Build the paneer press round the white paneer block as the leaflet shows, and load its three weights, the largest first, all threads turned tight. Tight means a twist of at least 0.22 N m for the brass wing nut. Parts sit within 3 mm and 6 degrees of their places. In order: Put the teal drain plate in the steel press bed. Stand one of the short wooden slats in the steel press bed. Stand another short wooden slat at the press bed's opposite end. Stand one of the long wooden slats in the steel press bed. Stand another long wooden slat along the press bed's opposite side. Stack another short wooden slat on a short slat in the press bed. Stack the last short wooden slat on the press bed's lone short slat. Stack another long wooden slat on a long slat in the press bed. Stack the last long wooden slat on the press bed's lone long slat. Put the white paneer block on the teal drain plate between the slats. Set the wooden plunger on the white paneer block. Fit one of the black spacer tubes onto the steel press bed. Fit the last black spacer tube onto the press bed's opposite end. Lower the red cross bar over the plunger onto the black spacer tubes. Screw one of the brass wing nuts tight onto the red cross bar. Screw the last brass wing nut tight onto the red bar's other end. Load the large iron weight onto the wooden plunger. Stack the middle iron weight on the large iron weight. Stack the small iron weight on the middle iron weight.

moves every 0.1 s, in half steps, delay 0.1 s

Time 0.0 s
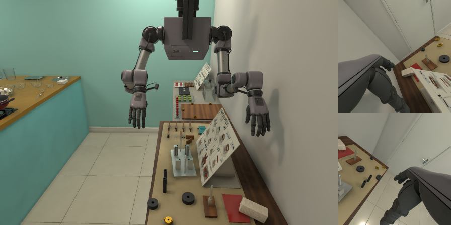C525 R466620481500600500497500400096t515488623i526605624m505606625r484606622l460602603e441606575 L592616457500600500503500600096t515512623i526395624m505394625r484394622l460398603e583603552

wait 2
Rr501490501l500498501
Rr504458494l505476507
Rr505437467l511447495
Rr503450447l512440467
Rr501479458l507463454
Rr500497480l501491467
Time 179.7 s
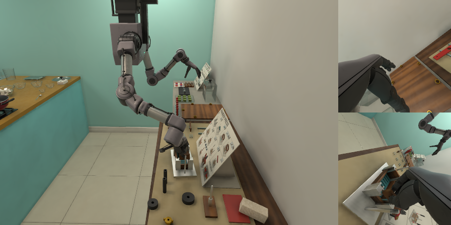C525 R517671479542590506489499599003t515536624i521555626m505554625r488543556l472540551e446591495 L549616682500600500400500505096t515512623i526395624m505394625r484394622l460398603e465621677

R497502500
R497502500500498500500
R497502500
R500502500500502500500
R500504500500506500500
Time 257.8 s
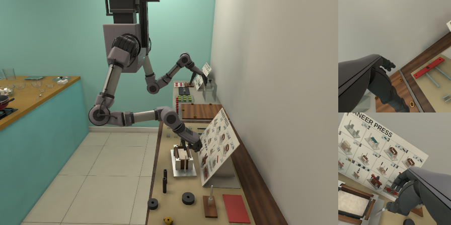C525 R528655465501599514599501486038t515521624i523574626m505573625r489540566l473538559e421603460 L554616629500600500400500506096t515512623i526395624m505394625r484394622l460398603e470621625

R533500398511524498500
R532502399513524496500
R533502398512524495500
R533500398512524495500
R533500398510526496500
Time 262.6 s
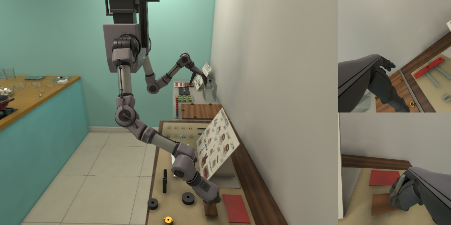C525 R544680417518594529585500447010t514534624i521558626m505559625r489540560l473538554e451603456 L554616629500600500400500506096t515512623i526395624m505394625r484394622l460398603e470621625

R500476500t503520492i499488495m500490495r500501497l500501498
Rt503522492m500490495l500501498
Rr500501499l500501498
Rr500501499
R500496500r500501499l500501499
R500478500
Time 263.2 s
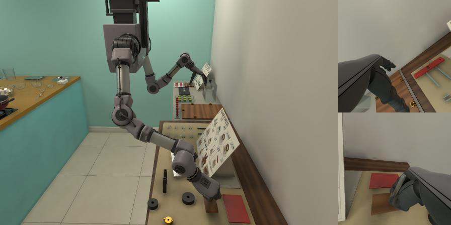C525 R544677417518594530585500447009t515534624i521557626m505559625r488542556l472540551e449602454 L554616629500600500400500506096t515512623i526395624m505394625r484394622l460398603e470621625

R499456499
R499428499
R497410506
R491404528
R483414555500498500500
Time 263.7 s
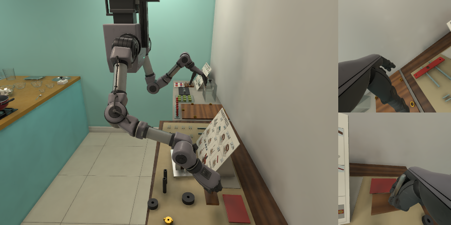C525 R544664417518594529585500447009t515534624i521557626m505559625r488542556l472540551e442596448 L554616629500600500400500506096t515512623i526395624m505394625r484394622l460398603e470620625

R476438580500496500500
R473460597
R468480606501496499500
R465492609501496499500
R465498606500496500500
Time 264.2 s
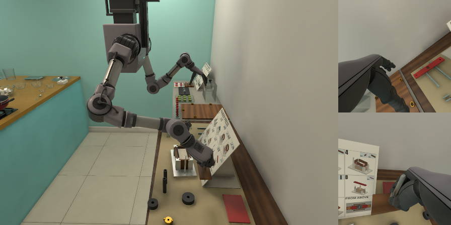C525 R536649441517594528586499449009t515534624i521557626m505559625r488542556l472540551e424588443 L554616629500600500400500506096t515512623i526395624m505394625r484394622l460398603e470621625

R467498605500496500500
R467500605501494501500
R467500605
R467498608500496500500
R467500608500496500500
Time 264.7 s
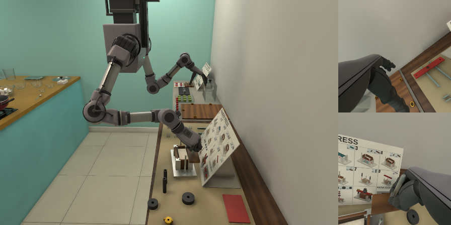C525 R527649469516594528588499452009t515534624i521557626m505559625r488542556l472540551e414605467 L554616629500600500400500506096t515512623i526395624m505394625r484394622l460398603e470621625

R467508605500496500500
R470518599500496500500
R476544580500496500500
R483566555
R489566527
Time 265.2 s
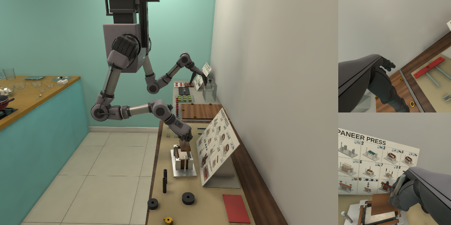C525 R519655493516595528589499455009t515534624i521557626m505559625r488542556l472540551e409615507 L554616630500600500400500506096t515512623i526395624m505394625r484394622l460398603e470621625

R497548508
R500526500
hold
hold
hold
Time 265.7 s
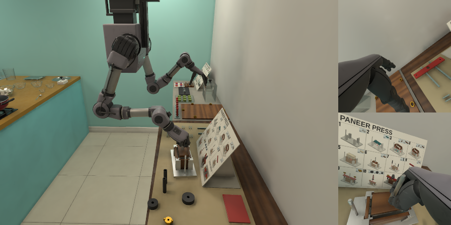C525 R518664495516595528589499455009t515534624i521557626m505559625r488542556l472540551e409615509 L554616629500600500400500506096t515512623i526395624m505394625r484394622l460398603e470621625

R501504501
R501510501
R501510501
R501508499
R501508499
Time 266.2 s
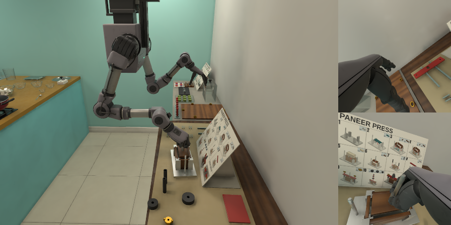C525 R518666496516595529589499455009t515534624i521557626m505559625r488542556l472540551e409615510 L554616629500600500400500506096t515512623i526395624m505394625r484394622l460398603e470621625

R500510500
hold
hold
hold
R499504499
R500510500
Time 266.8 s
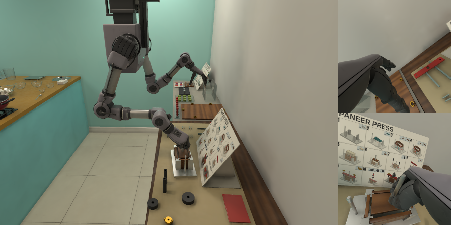C525 R518667496516595528589499455009t515534624i521557626m505559625r488542556l472540551e410615510 L554616629500600500400500506096t515512623i526395624m505394625r484394622l460398603e470621625

R500508500
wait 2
Rt503516495i499491497m500492497
Rt501506498i500497499m500497499
R500498500t500499500i500501500m500501500
R500494500
R500482500i500501500m500501500
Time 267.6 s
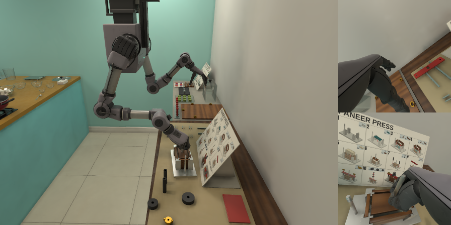C525 R518668496516595528589499455012t515532624i521558626m505560625r488542556l472540551e410615510 L554616629500600500400500506096t515512623i526395624m505394625r484394622l460398603e470621625

R500468500t500500499
R500452500t500498500i500503500m500503500
R500442500501500501500t500494500i501508499m500506499r500499503l500499502
R500438500t500491501i501511500m500509500r500499505l500499504
R501438499t500491500i501510500m500508500r500499505l500499504
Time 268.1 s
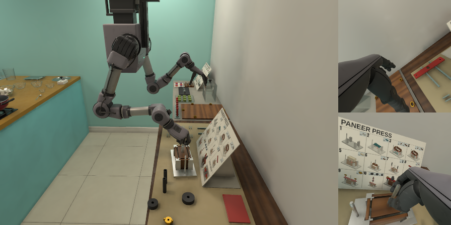C525 R518657496515594529589499455021t514528624i522564625m505565625r488542557l472539552e409615509 L554616629500600500400500506096t515512623i526395624m505394625r484394622l460398603e470621625

R499436496t500495500r500499506l500499505
R495442488499502501500r500499505l500499504
R484466465494506503500m500501500r500499504l500499504
R476496443491510505500
R467520424488512508500
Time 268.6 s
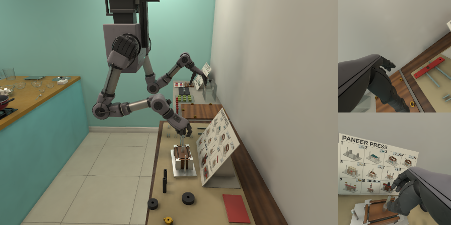C525 R517645492515595527588499453035t514522624i523572625m505572625r489540565l473538558e409614504 L554616629500600500400500506096t515512623i526395624m505394625r484394622l460398603e470621625

R463534417488514508500
R461540414488516508500t501500500
R459540412488516508500
R462540415487516509500
R463542414487516509500
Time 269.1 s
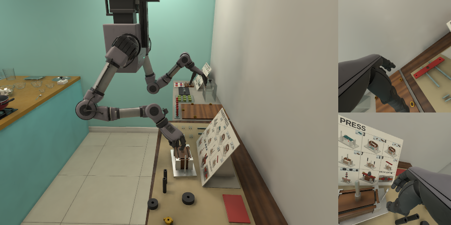C525 R506654468510598515581500441035t515522624i523572625m505572625r489540566l473538560e399598470 L554616629500600500400500506096t515512623i526395624m505394625r484394622l460398603e470620625

R462542412487516509500
R462540412488516511500
R463538419490516510500
R467536427490514510500
R475526444491510508500
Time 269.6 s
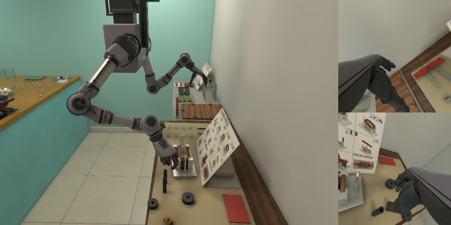C525 R497664446503600504572501430036t515522624i523572625m505572625r489540566l473538560e401587456 L554616629500600500400500506096t515512623i526395624m505394625r484394622l460398603e470621625

R486516461494506505500
R492508480
R496504493499502501500
hold
hold
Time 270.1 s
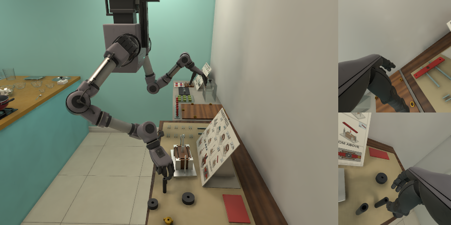C525 R493668438499600500569501427036t515522624i523572625m505572625r489540566l473538560e401586454 L554616629500600500400500506096t515512623i526395624m505394625r484394622l460398603e470621625

R498512507499500499500
R497526511
R497536511
R498538504
R499536501
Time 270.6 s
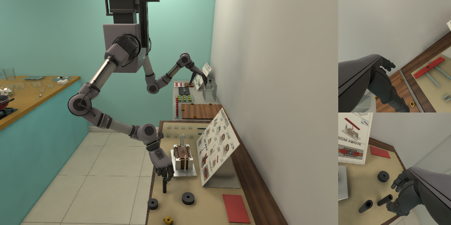C525 R493673440500600500569500427036t515522624i523572625m505572625r489540566l473538560e401594462 L554616629500600500400500506096t515512623i526395624m505394625r484394622l460398603e470621625

R500530503
R500516500
hold
hold
hold
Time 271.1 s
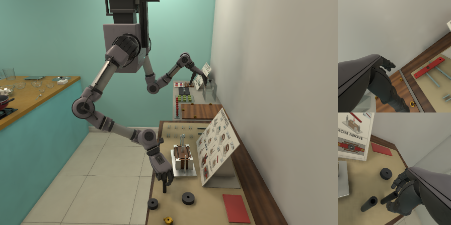C525 R493678440500600500569500427036t515522624i523572625m505572625r489540566l473538560e401597466 L554616629500600500400500506096t515512623i526395624m505394625r484394622l460398603e470621625

Rt500501500i500498500m500498500
Rt500504500i499495500m500495500
Ri499495500m500495500
Rt500504500i499494500m500495500
Rt500504500i499494500m500495500
Ri499494500m500495500
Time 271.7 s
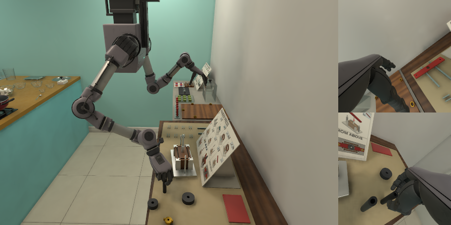C525 R493678440500600500568500427026t515525624i522566626m505567625r489540566l473538560e401597466 L554616629500600500400500506096t515512623i526395624m505394625r484394622l460398603e470621625

Rt500504500i499494500m500495500
Rt500504500i499494500m500495500
Rt500504500i499494500m500495500
Rt500504500i499493499m500495500
Rt500501500i500498499m500499500
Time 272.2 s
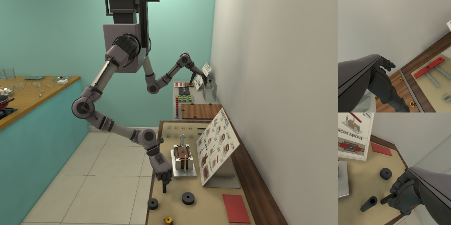C525 R493678440500600500568500427012t515530624i521557626m505559626r489540566l473538560e401597466 L554616629500600500400500506096t515512623i526395624m505394625r484394622l460398603e470621625

Rt500509498i500496498m500497498r500500499l500500499
Rt501517494i499493497m500494496r500500497l500500497
Rt502521492i499490496m500491495
R500498500t502519493r500500497l500500498
R501484501i499489496m500489495r500500497l500500498
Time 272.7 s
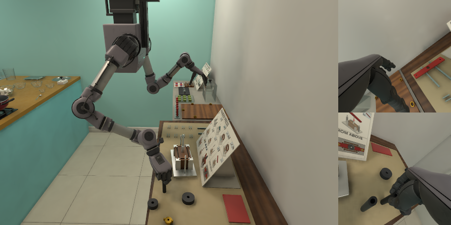C525 R493678440500600500568500427008t515534624i521555625m505558625r489540563l473538557e401597466 L554616629500600500400500506096t515512623i526395624m505394625r484394622l460398603e470621625

R500468500l500500498
R500460500r500500497l500500498
R500466500
R500480500i499491497r500501497l500501498
R500492500
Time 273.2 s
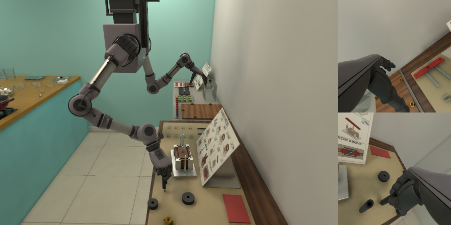C525 R493671440500600500568500427008t515533624i521554625m505558625r489540559l473538554e400590459 L554616629500600500400500506096t515512623i526395624m505394625r484394622l460398603e470621625

hold
Rr500501499l500501498
R501498501
R510488510500498500500
R522476523500498497500r500501499l500501499
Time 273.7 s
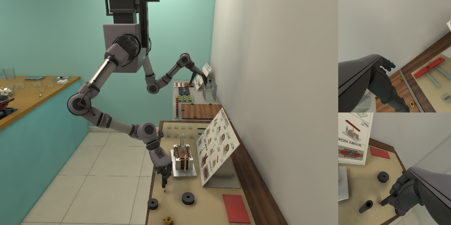C525 R493670441500600500568500427008t515533624i521555626m505558625r488542557l472539552e400590459 L554616629500600500400500506096t515512623i526395624m505394625r484394622l460398603e470621625

R538458541500496497500
R551444554500496497500
R557436561500494497500
R559434566
R560432567500494497500
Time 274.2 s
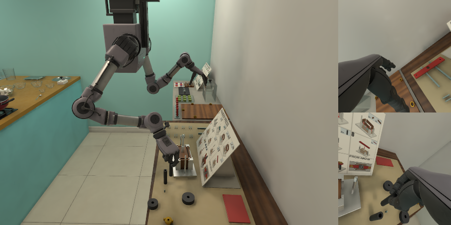C525 R503659451502600500571498430008t515533624i521555626m505558625r488542556l472540551e403598465 L554616629500600500400500506096t515512623i526395624m505394625r484394622l460398603e470621625

R559434566500494497500
R557436561501494499500
R552446556501496499500
R534482537
R515514519500498500500
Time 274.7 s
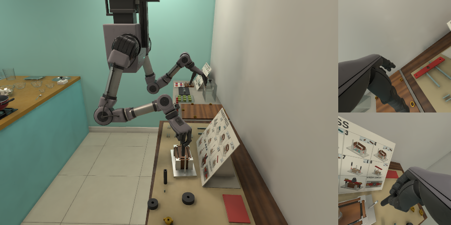C525 R519641469505600501574497433008t515533624i521555626m505558625r488542556l472540551e421618494 L554616629500600500400500506096t515512623i526395624m505394625r484394622l460398603e470621625

R505520506
hold
R501500499500500497500
hold
hold
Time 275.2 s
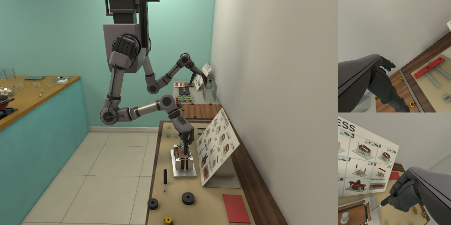C525 R520644470505600501575496434008t515533624i521555626m505558625r488542556l472540551e421618496 L554616629500600500400500506096t515512623i526395624m505394625r484394622l460398603e470621625

R499506501
R499510501499500501500
R499512501
R500510500
R500510500
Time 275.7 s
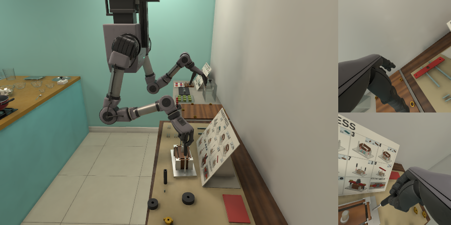C525 R520645471505600500575496434008t515533624i521555626m505558625r488542556l472540551e421618497 L554616629500600500400500506096t515512623i526395624m505394625r484394622l460398603e470621625

R500510500
hold
hold
hold
R500514500
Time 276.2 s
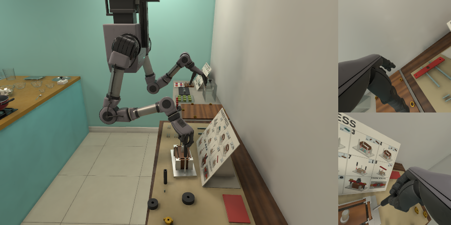C525 R520647471505600500575496434008t515533624i521555626m505558625r488542556l472540551e420618498 L554616629500600500400500506096t515512623i526395624m505394625r484394622l460398603e470621625

R500530500
R499548501t503518494i499490496
R500560500
R500568500
R500568500
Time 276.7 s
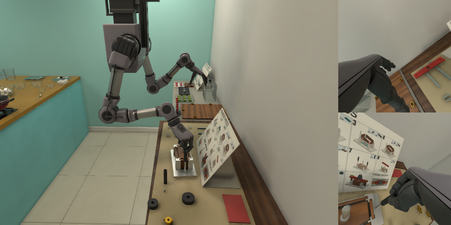C525 R520656471505600500575497434008t516533624i521554625m505558625r488542556l472540551e419618499 L554616629500600500400500506096t515512623i526395624m505394625r484394622l460398603e470621625

R499568501
R499564501
R497550500
R497534500
R499516501
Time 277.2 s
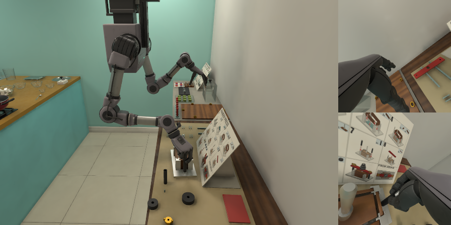C525 R520673471505600500575496434008t516533624i521555625m505558625r488542556l472540551e419618502 L554616629500600500400500506096t515512623i526395624m505394625r484394622l460398603e470621625

R499506501
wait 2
Rt501514496i499493497m500492497
R497498500t500505499i500497499m500497499
Rt500499500i500501500m500500499
R499494501m500500499
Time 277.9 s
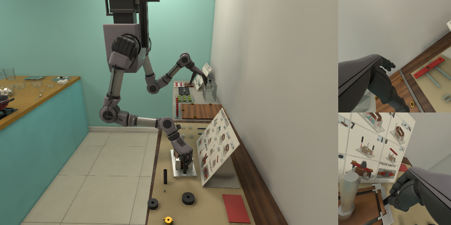C525 R520675471505600500575496434010t516533624i521556626m505559626r488542556l472540551e419619502 L554616629500600500400500506096t515512623i526395624m505394625r484394622l460398603e470621625

R500480500t500499500m500500499
R500464500t500499500i500500499m500500499
R500448500t500497500i500502500m500502500
R496438498t500493500i501508499m500507500r500499503l500499502
R482446489501502501500t500491500i501514499m500511500r500498506l501498505
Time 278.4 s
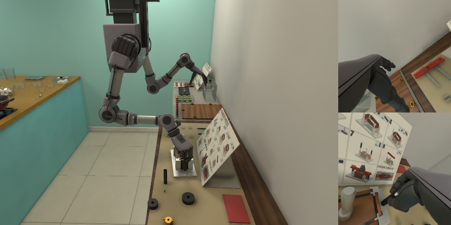C525 R520668471505600500575496434014t516531624i521558626m505561625r488542556l472540551e419618501 L554616629500600500400500506096t515512623i526395624m505394625r484394622l460398603e470621625

R463466477500504503500t500491500i501513500m500510500r500497506l501498506
R438494462500506503500t499495500r500499506l500498505
R420520452500508506500t499499500m500502500r500500504l500499504
R413532450500508506500r500500503
R419532455501508504500t500501500r500500502
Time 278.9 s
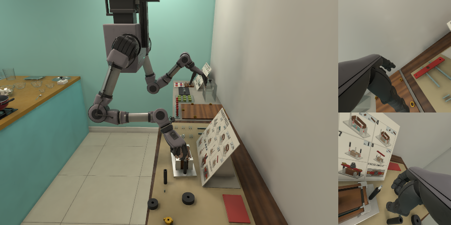C525 R506663462502600500571498430037t515521624i523573626m505573625r489540565l473537558e404608484 L554616629500600500400500506096t515512623i526395624m505394625r484394622l460398603e470621625

R436524464501506504500
R460516475500504503500
R481510488
hold
hold
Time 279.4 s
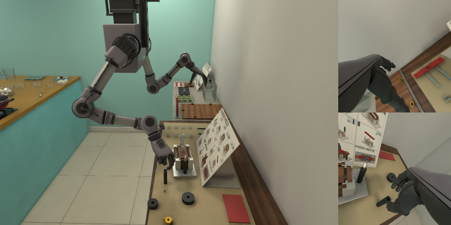C525 R494668455500600500569500427036t515521624i523573626m505573625r489540566l473537559e397600475 L554616629500600500400500506096t515512623i526395624m505394625r484394622l460398603e470621625

hold
R501512501
R501526501
R501536501
R501538499
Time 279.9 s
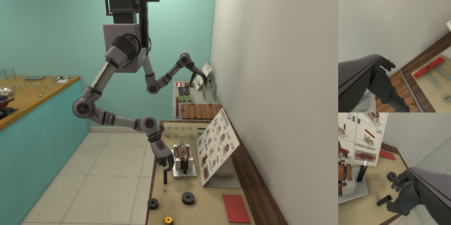C525 R494670455500600500569500427036t515521624i523573626m505573625r489540566l473537559e398601478 L554616629500600500400500506096t515512623i526395624m505394625r484394622l460398603e470621625

R500534500
R500526500
R500516500
hold
hold
